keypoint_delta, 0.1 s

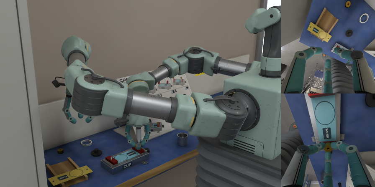R -14 613 1189, 0 100 0, -7 0 100, 18, tips 0 -17 146, 15 8 146, -15 8 146. L -210 452 1079, 0 100 0, -17 0 98, 37, tips 0 26 146, 23 -13 146, -23 -13 147. Base. Camera 672, 0 32 95, 100 1 0

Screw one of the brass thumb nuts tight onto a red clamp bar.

R500499500484501520517500480t500513494i482491490m516490491 L500500500500500504501500496t500500500i500500500m500500500 B500500500
